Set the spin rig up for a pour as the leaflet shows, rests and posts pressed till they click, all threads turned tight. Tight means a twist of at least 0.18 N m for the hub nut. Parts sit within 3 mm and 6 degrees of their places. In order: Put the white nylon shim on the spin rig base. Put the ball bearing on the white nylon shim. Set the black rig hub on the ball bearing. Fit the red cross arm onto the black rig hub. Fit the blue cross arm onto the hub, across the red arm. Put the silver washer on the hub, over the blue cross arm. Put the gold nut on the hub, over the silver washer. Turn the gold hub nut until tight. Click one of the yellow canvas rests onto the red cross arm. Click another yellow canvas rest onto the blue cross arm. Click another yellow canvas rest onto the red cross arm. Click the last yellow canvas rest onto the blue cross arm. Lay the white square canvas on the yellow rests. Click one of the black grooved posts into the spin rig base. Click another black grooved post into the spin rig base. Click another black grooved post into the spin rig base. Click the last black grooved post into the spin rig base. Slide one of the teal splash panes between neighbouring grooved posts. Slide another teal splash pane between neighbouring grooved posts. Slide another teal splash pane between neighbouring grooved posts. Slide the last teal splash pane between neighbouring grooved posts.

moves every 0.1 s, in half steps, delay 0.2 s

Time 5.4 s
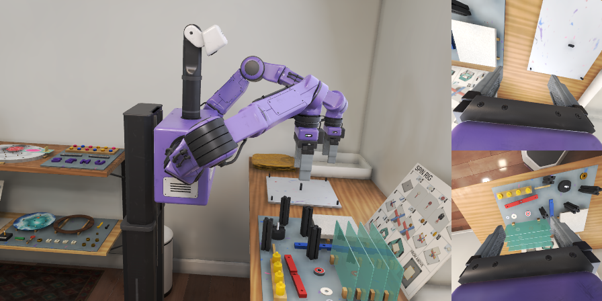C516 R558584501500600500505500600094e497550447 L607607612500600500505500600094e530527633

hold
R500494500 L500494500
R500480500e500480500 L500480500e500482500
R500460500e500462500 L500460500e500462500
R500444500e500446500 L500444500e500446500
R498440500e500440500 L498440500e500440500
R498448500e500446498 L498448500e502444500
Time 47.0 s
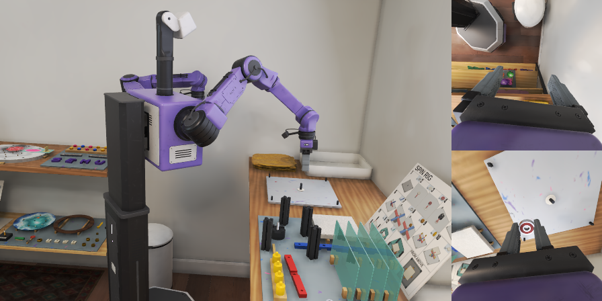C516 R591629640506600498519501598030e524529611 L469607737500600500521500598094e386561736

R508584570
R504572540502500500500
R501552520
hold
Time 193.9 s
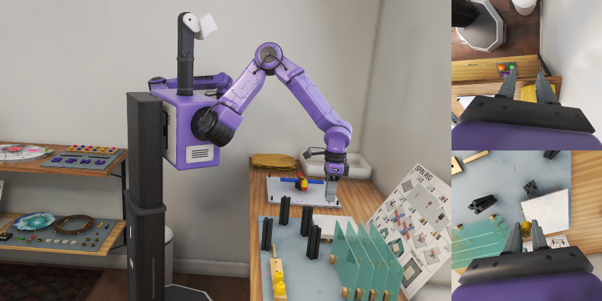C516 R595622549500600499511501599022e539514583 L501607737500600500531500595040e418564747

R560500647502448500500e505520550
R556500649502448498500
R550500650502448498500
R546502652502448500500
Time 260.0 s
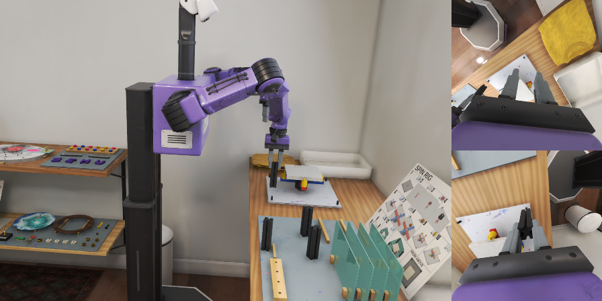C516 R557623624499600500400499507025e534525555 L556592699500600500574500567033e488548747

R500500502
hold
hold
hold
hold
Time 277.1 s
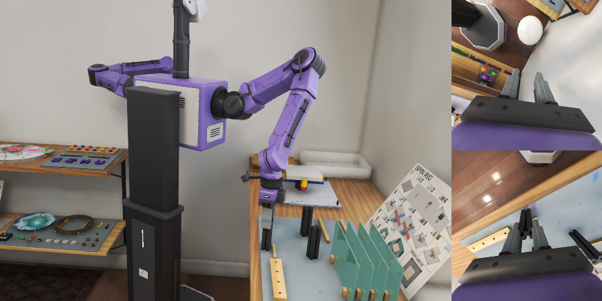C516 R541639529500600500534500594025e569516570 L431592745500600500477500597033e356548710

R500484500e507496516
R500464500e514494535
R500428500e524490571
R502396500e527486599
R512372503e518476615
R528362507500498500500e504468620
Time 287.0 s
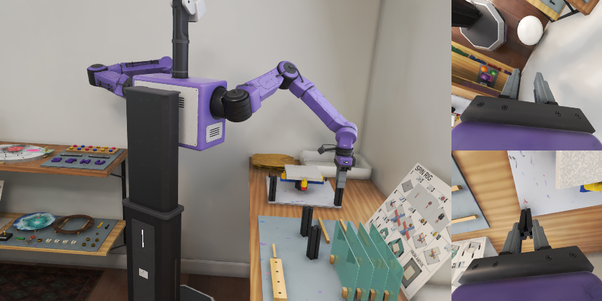C516 R624638619501600500507500600025e563533648 L430592745500600500477500597033e356548710

R500500500
R500498500
R500496500
hold
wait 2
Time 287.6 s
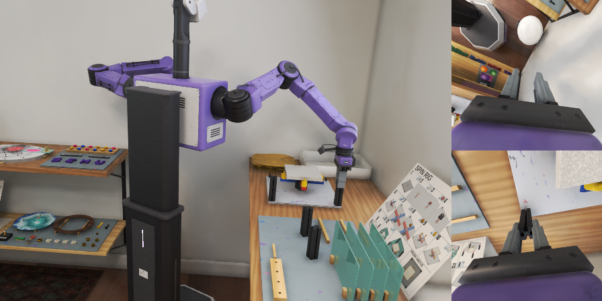C516 R624638619501600500507500600025e563532648 L431592745500600500477500597033e356548710

hold
hold
R500496500500500502517
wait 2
R498500500
R500492500
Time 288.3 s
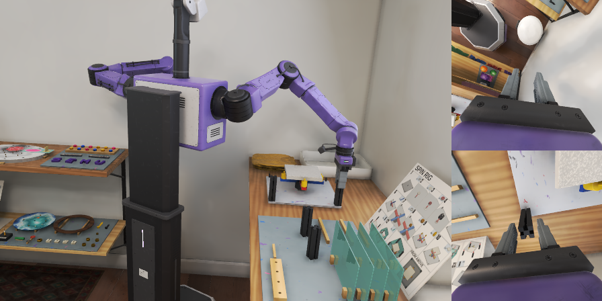C516 R624637619500600500507500600042e563532648 L431592745500600500477500597033e356548710

R500476500e490490505
R498452498e482476503
R496426496e474462503
R485416477500496500500e472450495
R471424445500492500500e477448487
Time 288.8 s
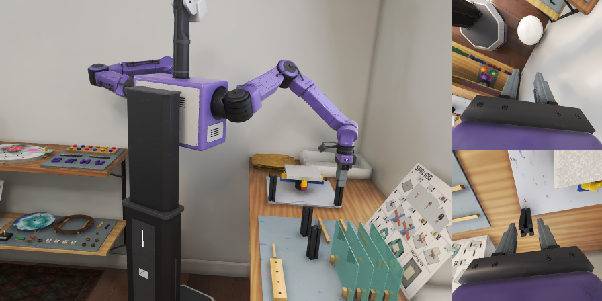C516 R624634619500600500507500600042e561529648 L431592745500600500477500597033e356548710

R451446410500488500500e489452479
R436470383500486502500e500460470
R425486370500484502500e510466463
R417496364500484502500e516472459
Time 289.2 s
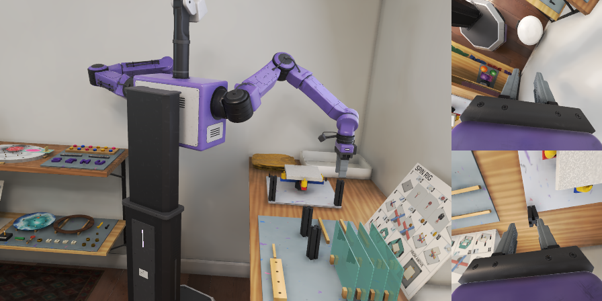C516 R620623611501600500503500600042e558522645 L431592745500600500477500597033e356548710

R411500365498482500500e520474455
R405500367498482500500e524478453
R401500369498482500500e527480448
R397500371498482500500e531484442
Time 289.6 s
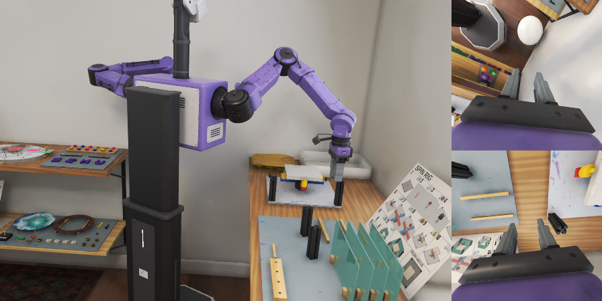C516 R608622591500600501494499600042e561517639 L431592745500600500477500597033e356548710

R397502373498482500500e533488436
R393504375498482502500e536492430
R398512387498484502500e540500426
R409526403498486502500e544510424
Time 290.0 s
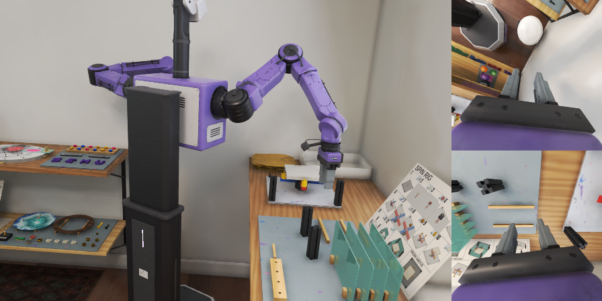C516 R593622571501600500484500599042e566515629 L431592745500600500477500597033e356548710

R430538430498490500500e540516432
R458544456
R479536479
R492522492
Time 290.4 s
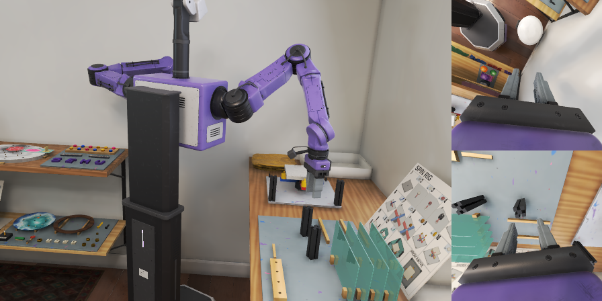C516 R580625557500600501477500597042e572516619 L431592745500600500477500597033e356548709

R498510498
hold
hold
hold
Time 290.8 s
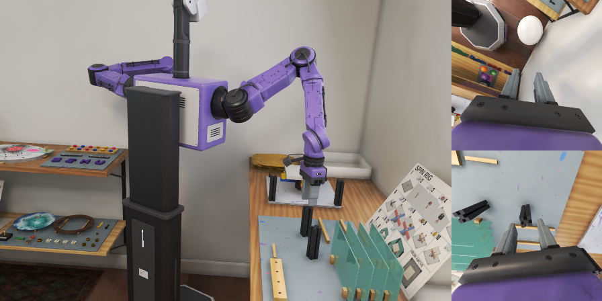C516 R578629555500600500477500597042e574517617 L431592745500600500477500597033e356548709

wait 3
R500514498
R500530496502500502500
R500546496
R500552496
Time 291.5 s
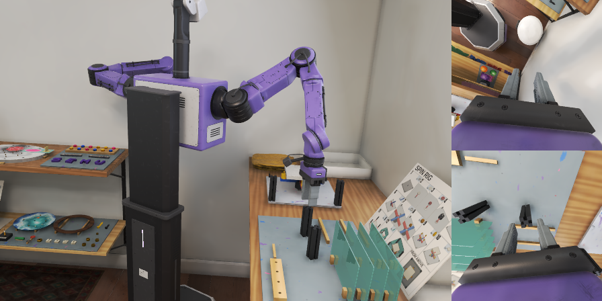C516 R578630555500600500477500597042e575518615 L431592745500600500477500597033e356548710

R500548498500500500500
R498536500
R500522502
R500510500
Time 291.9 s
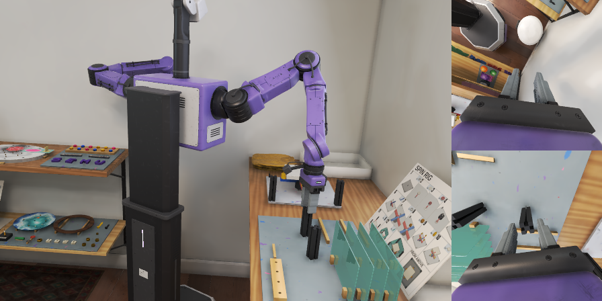C516 R578637554499600501477499597042e578521611 L431592745500600500477500597033e356548710

hold
hold
hold
R500500500500500500460
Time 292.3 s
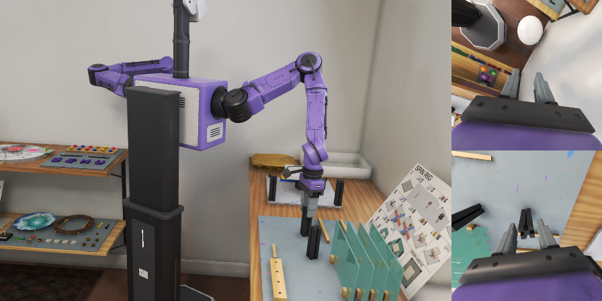C516 R578639554500600500477500597042e578522610 L431592745500600500477500597033e356548709

R500500500500500500460
R500500500500500500472
hold
R500492500
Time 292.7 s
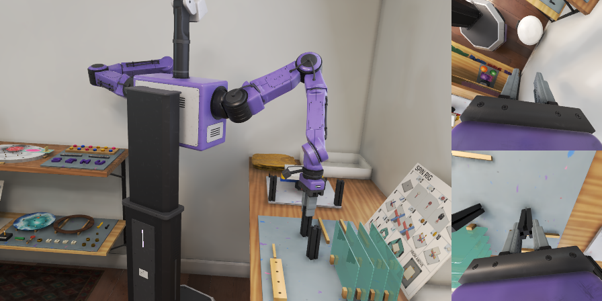C516 R578639554500600500477500597025e578522610 L431592745500600500477500597033e356548710

R500476500
R504448504e480480535
R514416507e465468556
R531392518500502500500e452462575
R550382531500504500500e444460581
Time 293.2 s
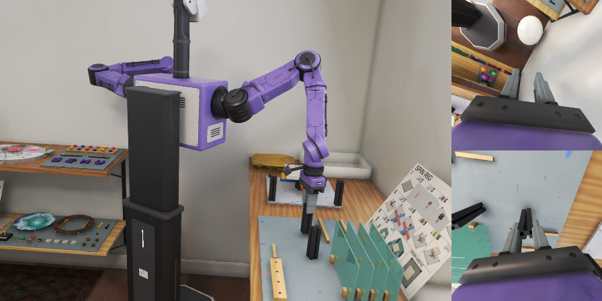C516 R579634554500600500477500597025e576519614 L431592745500600500477500597033e356548710

R571386546500506500500e440466581
R587398561500506500500e442474575
R598416575500508502500e448484569
R605430589500508500500e455492560
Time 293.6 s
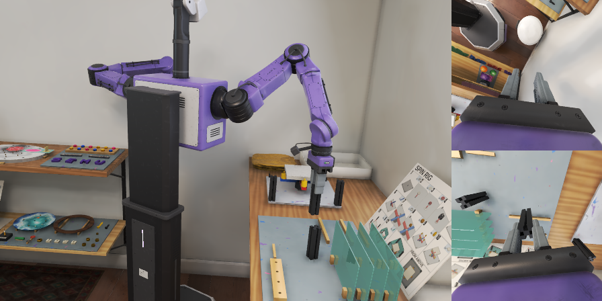C516 R588616560500600500479500598025e567513626 L431592745500600500477500597033e356548710

R605446599500508500500e461498554
R602458609502508500500e466502548
R598468615502508500500e472508542
R593474621502508500500e476510539
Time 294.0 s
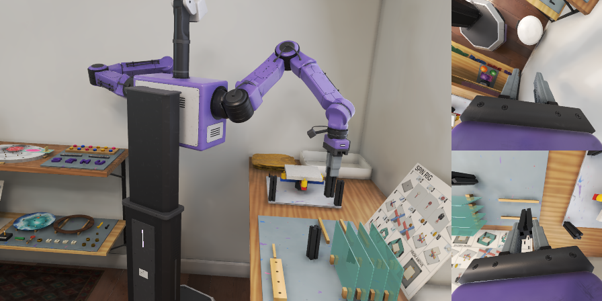C516 R603607574500600500483500599025e560513635 L431592745500600500477500597033e356548710

R587482628502508500500e478514537
R581486632502508500500e480516537
R573492636500508500500
R566496641500508500500
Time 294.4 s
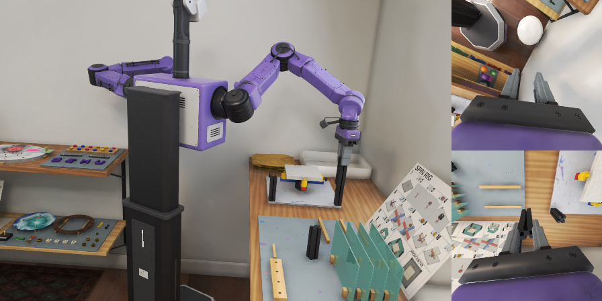C516 R616604593499600500487500599025e557515641 L431592745500600500477500597033e356548710

R560498645500508498500e484520533
R552500647502510498500e486522531
R546500650502510498500e488526531
R538502650502510500500e489526529
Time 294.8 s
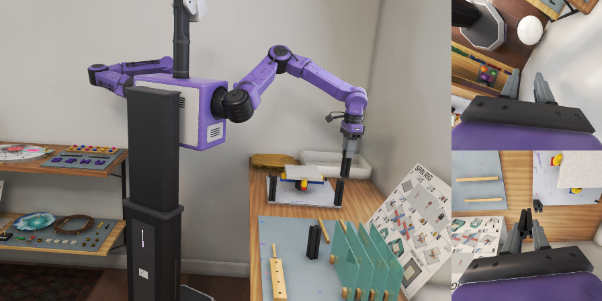C516 R626603615500600499492500600025e554518646 L431592745500600500477500597033e356548710

R532504651502508500500e489528529
R524506653502508500500e491530526
R518510653502508500500e491532526
R510514656502508500500e493534524
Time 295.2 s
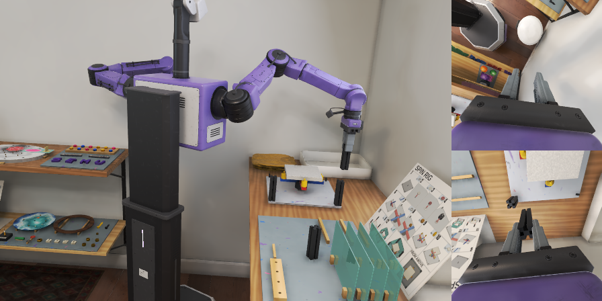C516 R630603634499600500496500600025e553521649 L431592745500600500477500597033e356548709

R502520654500508500500e495540526
R496526652500508500500
R490536649500508498500
R486548645502508498500
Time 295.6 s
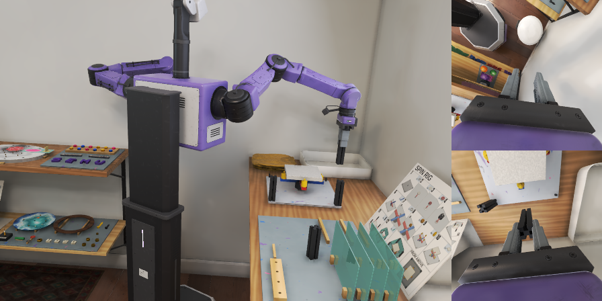C516 R632606661499600500501500600025e552528654 L431592745500600500477500597033e356548709

R483560629502508500500
R484572605502506500500
R488572573
R492562542e505548512
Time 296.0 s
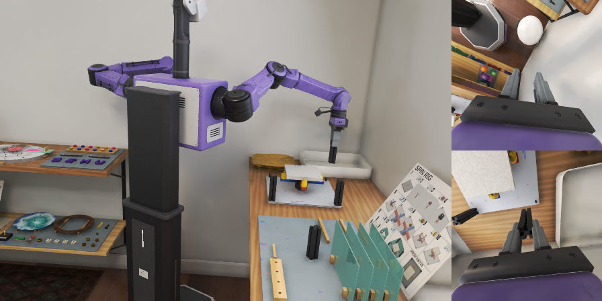C516 R629614681499600499505501600025e552536657 L431592745500600500477500597033e356548709

R497544520502502500500
hold
hold
hold
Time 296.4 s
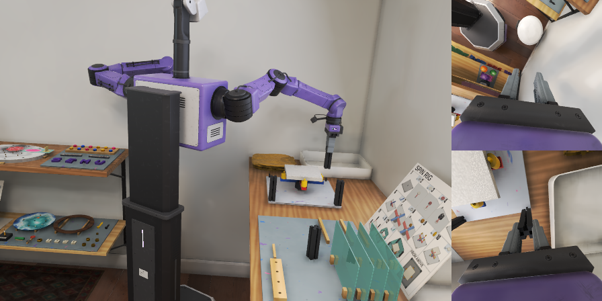C516 R628622687499600500506500600025e553542659 L431592745500600500477500597033e356548710

hold
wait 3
R500514498498500498500
R502528496
R502546496
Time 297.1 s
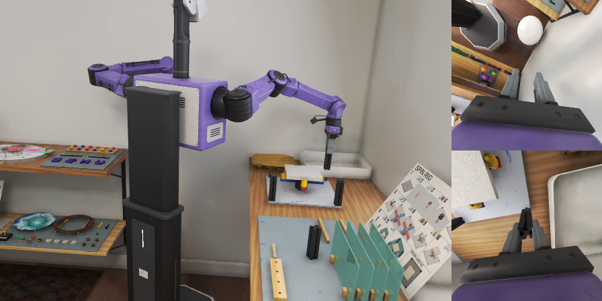C516 R628623687499600500507500600025e553543659 L431592745500600500477500597033e356548710

R502554498
R502550498
R502540500
R500528500
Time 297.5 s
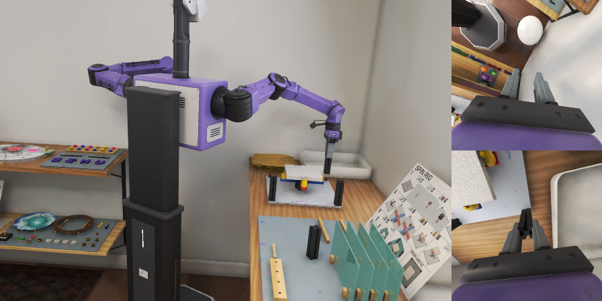C516 R628630686500600499507501600025e554547659 L431592745500600500477500597033e356548709

R500524500
R498520500
R500516500
hold
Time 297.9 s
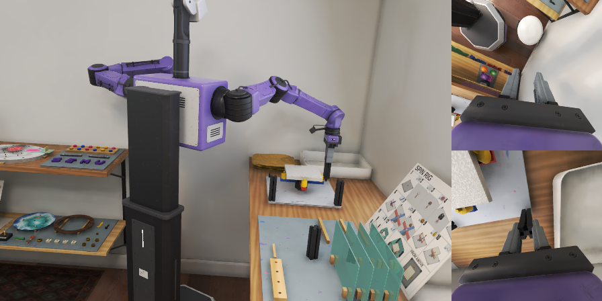C516 R628634686500600499507501600025e555549659 L431592745500600500477500597033e356548709

hold
hold
hold
R500506500
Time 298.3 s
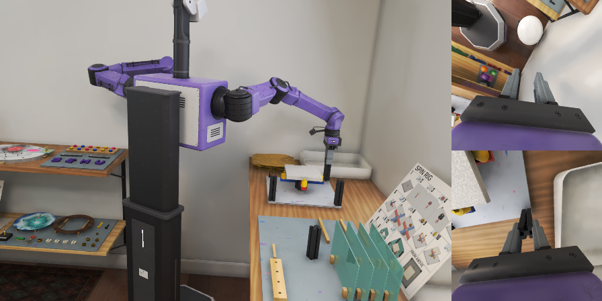C516 R628636686500600500507500600025e555550659 L431592745500600500477500597033e356548710

R500514500
R500520500
R500520498
R500520498
R498522498
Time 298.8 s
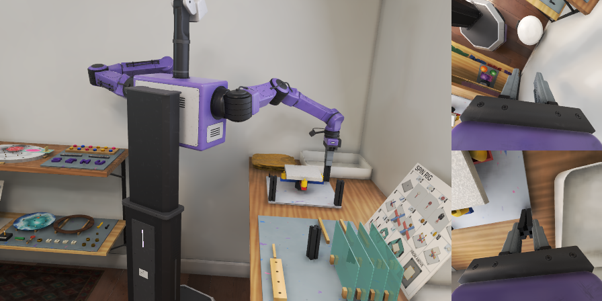C516 R629638686500600499506501600025e556551659 L431592745500600500477500597033e356548710

hold
hold
hold
R500510498
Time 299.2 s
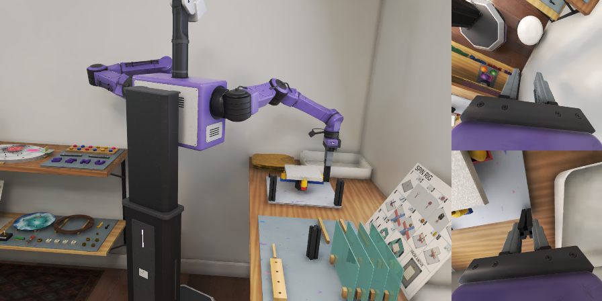C516 R628638686502600500506500600025e556552659 L430592745500600500477500597033e356548710

R496500496
R496496498
hold
R496494498
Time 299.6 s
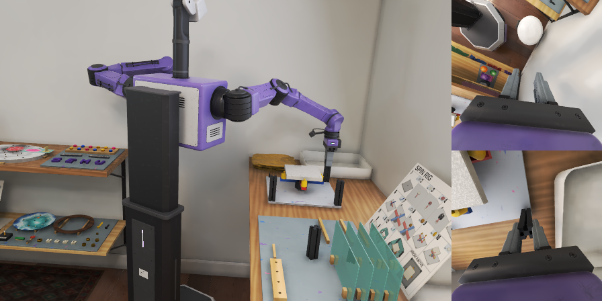C516 R629638686501600500506500600025e556551659 L431592745500600500477500597033e356548709

hold
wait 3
R496494498498500502517
hold
hold
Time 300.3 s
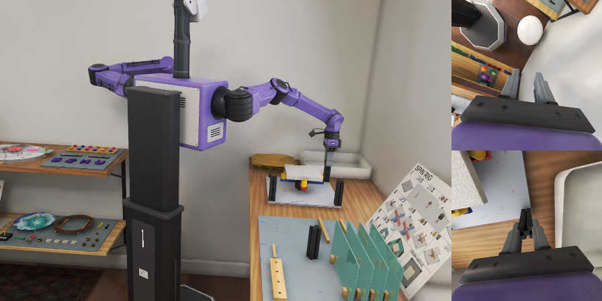C516 R629638686501600500506500600025e555551659 L431592745500600500477500597033e356548710

hold
R500494500
R502480500e492492502
R498454492
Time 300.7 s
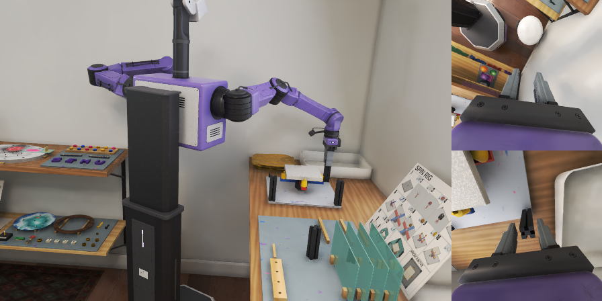C516 R628637686500600499506501600042e555551659 L431592745500600500477500597033e356548709

R493428482
R484420455500498500500
R474426421500494500500e450420509
R464446386500492500500e448424509
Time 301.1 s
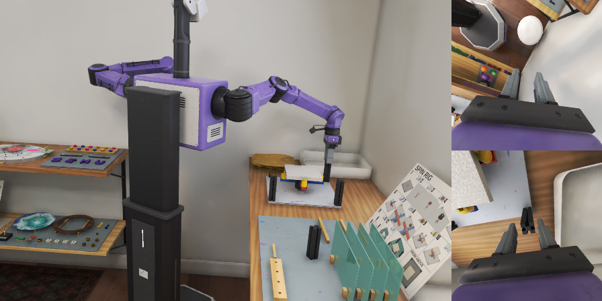C516 R628631685500600499506501600042e553545660 L431592745500600500477500597033e356548710

R457468364500490500500e450432505
R452484354500490502500e458444500
R450494350498488502500e468452496
R450498348498488502500e478460493
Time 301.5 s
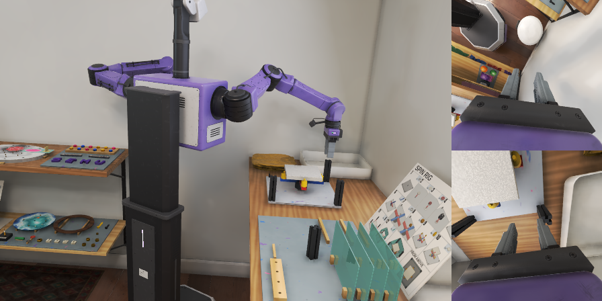C516 R624623672501600500503500600042e547536660 L431592745500600500477500597033e356548710

R450500348498488500500e489462489
R450500346498490500500e495466486
R450500348500490500500e505470484
R450500346498490500500e513474479
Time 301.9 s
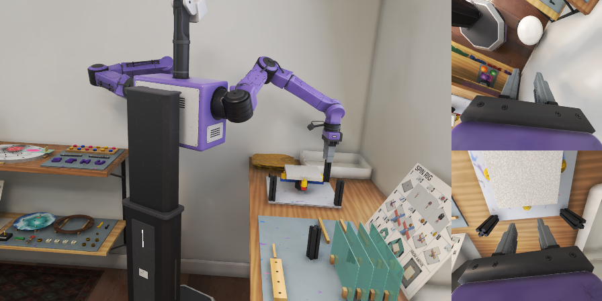C516 R617622649501600500497500600042e543529660 L431592745500600500477500597033e356548710

R450500348498488502500e523478477
R450502348498488502500e531480472
R450502348498488502500e540484468
R450502348500490500500e548486461
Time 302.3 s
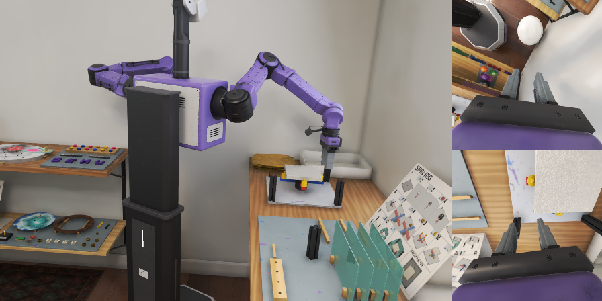C516 R609622624501600500491500600042e545523656 L431592745500600500477500597033e356548710

R450500348500490500500e554488457
R450500350500490500500e559492451
R452500350498490500500e565496444
R450500350498490500500e571500436
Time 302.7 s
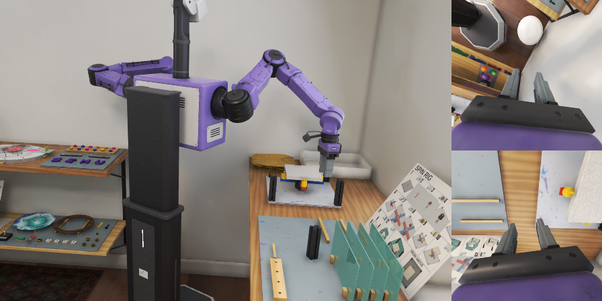C516 R602622601500600500485500599042e553521649 L431592745500600500477500597033e356548710

R450500350498490500500e574506426
R450500350498488500500e574508418
R452500350498488500500e573512410
R452500348498488500500e573516402
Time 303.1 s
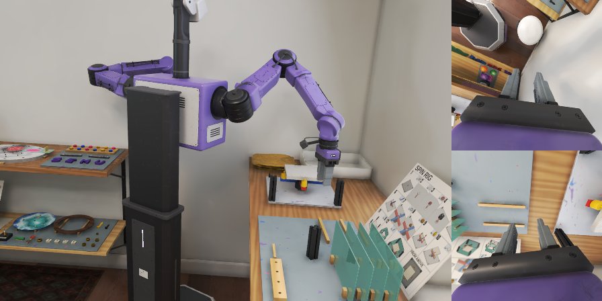C516 R595622579501600500480500598042e564521639 L431592745500600500477500597033e356548709

R450500348498490500500e569520394
R450500348498490500500e564524386
R450500348498490500500e556526381
R452504350498490500500e547528375
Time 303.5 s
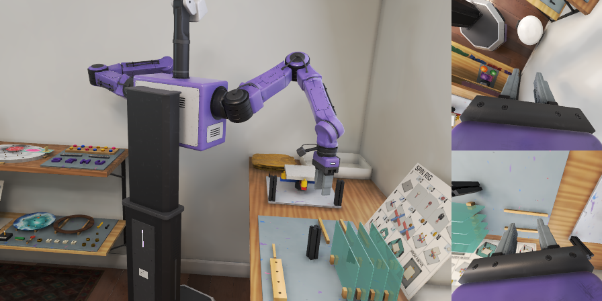C516 R588622556501600500474500596042e575523624 L431592745500600500477500597033e356548709

R452508350498490500500e541536372
R457518362498490500500e532540376
R462528380498490500500e524546391
R471536411e515542413
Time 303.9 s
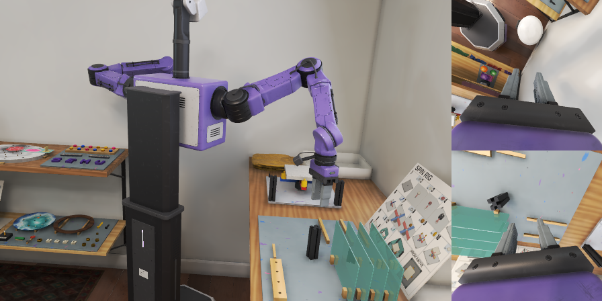C516 R582622533500600500469500595042e582528605 L431592745500600500477500597033e356548709

R483538443e509532437
R492532470
hold
hold
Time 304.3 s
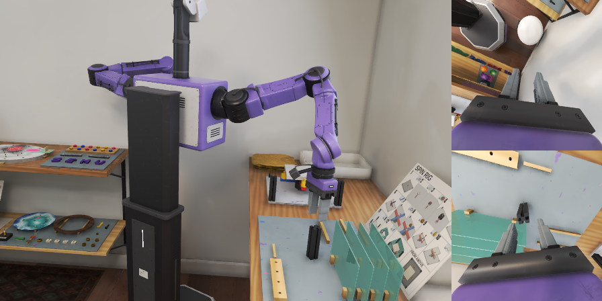C516 R577628520500600500465500594042e584533593 L431592745500600500477500597033e356548709

R500502498
R500500498500500500500
hold
hold
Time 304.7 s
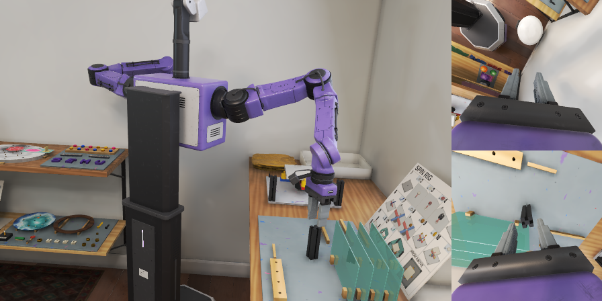C516 R577629519500600500465500594042e584534592 L431592745500600500477500597033e356548710

hold
R500514502
R498530502
R498546502500502500500
R498552500
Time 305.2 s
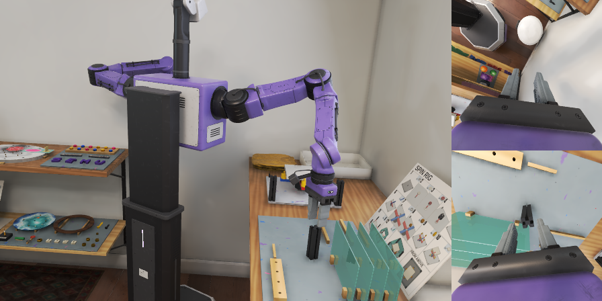C516 R577630519500600500465500594042e584534591 L431592745500600500477500597033e356548710

R500546500
R500534500
R500520500
R500510502
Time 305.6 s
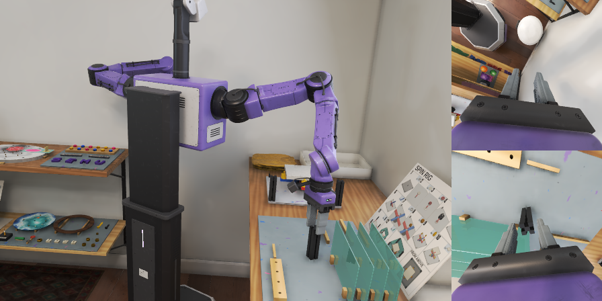C516 R577637519500600500466500594042e585537588 L431592745500600500477500597033e356548710

hold
hold
hold
R500500500500500500460
